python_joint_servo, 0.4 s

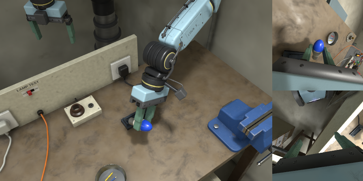R joints 94 17 -83 95 -85 97 -101, 421 -19 229, 0 0 -100, 0 100 0, 110. L joints 95 47 -114 79 88 -42 -87, 619 307 103, 48 -15 -87, 72 -50 48, 35. Torso joints 230. Camera 1029 399 731, -64 -16 -75, -21 98 -4
right.servo_j([1.646, 0.289, -1.454, 1.659, -1.486, 1.701, -1.763])
right.gripper.move(0.110)
left.servo_j([1.654, 0.816, -1.982, 1.375, 1.534, -0.732, -1.521])
left.gripper.move(0.035)
torso.move(0.230)

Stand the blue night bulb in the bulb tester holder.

right.servo_j([1.644, 0.289, -1.456, 1.659, -1.488, 1.700, -1.762])
left.servo_j([1.654, 0.830, -1.985, 1.517, 1.303, -0.574, -1.518])
left.gripper.move(0.033)
torso.move(0.231)
